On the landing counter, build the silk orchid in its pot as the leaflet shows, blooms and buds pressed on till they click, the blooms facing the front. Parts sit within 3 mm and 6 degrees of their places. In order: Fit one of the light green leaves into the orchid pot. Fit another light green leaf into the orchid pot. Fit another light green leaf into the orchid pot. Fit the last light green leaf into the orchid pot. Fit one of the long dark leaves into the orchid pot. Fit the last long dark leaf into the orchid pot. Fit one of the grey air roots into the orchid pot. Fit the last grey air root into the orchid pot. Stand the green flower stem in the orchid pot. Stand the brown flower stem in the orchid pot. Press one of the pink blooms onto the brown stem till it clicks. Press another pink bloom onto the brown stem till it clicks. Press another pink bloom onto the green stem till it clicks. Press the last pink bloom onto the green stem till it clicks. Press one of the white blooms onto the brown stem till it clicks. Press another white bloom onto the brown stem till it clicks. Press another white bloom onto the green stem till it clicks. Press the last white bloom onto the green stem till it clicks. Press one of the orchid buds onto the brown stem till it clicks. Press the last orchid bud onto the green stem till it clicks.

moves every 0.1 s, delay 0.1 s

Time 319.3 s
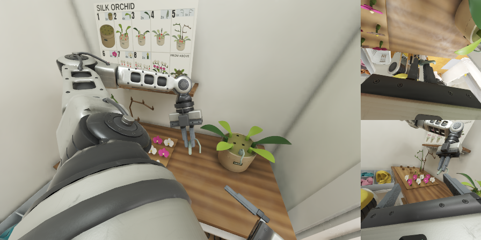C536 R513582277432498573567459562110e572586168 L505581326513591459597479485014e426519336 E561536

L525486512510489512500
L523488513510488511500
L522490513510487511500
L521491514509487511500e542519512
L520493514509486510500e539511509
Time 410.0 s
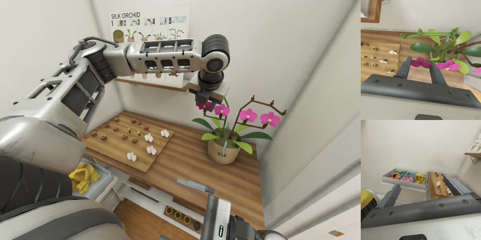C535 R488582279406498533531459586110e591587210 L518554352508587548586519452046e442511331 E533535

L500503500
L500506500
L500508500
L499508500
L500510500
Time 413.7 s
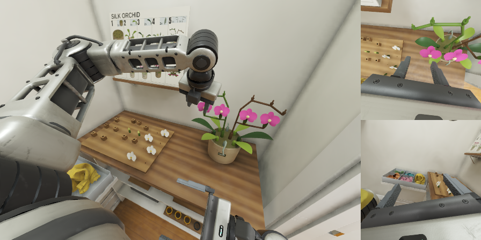C535 R488582280406498533531459586110e591587210 L508552347508587549588517455053e435510330 E533535

L461533510499496494500
L465535516499496493503
L470537521498496493500
L473538524498496493500
L475538526499496492500
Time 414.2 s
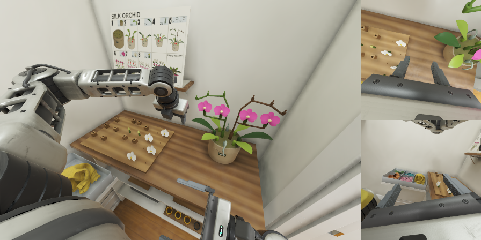C535 R488582279406498533531459586110e591587210 L488573356516587547593503462056e407526321 E533535

L475537527499497492500
L474537527498497493500
L474537527498496493500
L474537526498496493500
L476536525498497493500
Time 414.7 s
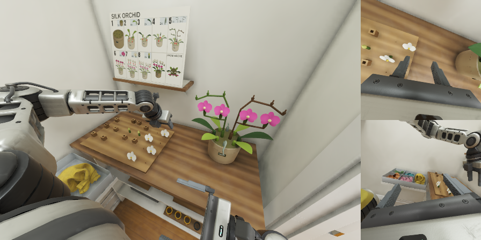C535 R488582279406498533531459586110e591587210 L474594371525585545594489469056e398532313 E533535

L482534523499498493500
L489530520499498495500
L496522513499499497500e506501507
L501514507e507499507
L502505504
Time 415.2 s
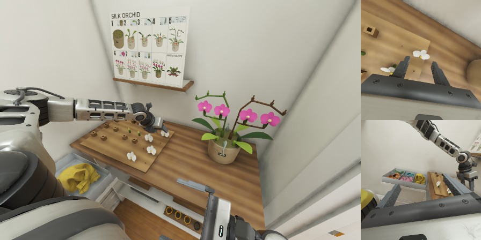C535 R488582279406498533531459586110e591587210 L469608380531584544594480472056e399534314 E533535

L500502501
hold
hold
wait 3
L504508504
L507515508
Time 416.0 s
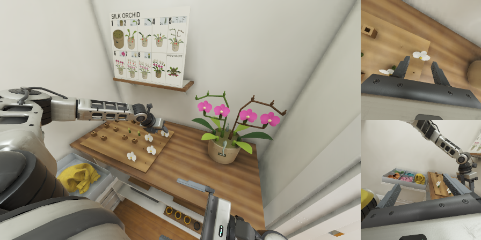C535 R488582279406498533531459586110e591587210 L469608380531584545594481472056e400534315 E533535

L508519510500499500500
L507518510
L505514507
L502509504
L501503502
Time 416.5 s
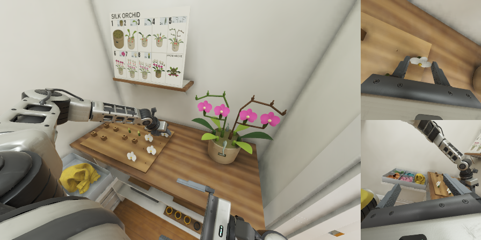C535 R488582279406498533531459586110e591587210 L472618385530584545594481472056e407537320 E533535

hold
L500500500
L500500500500500500460
L500500500500500500460
L500500500500500500460
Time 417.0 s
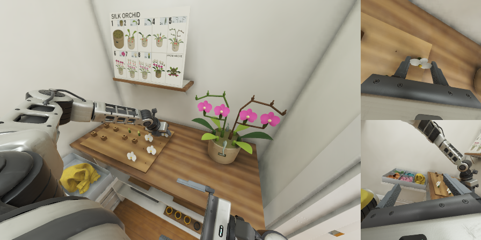C535 R488582280406498533531459586110e591587210 L472618385530584545594481472046e407537321 E533535

L500500500500500500490
L500500500500500500490
L500500500500500500490
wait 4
L500491499
L501481497
L505471491
L509466484
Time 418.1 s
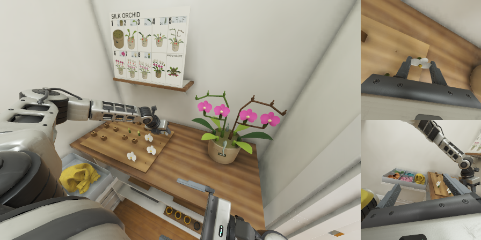C535 R488582279406498533531459586110e591587210 L473611383531584545594481472046e404535319 E533535

L516463477499500501500
L521462471
L524463469499500501500
Re500500500 L526465468498500501500e505490504
L528467468
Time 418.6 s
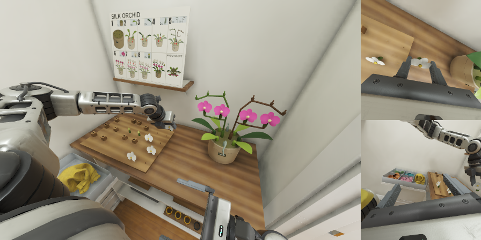C535 R488582280406498533531459586110e591587210 L485590368529585544594482473046e403531318 E533535

L529467468499501501500
L529467468499501501500
L530467470499500501500
L532467471e529484516
L533467472498500501500e531478515
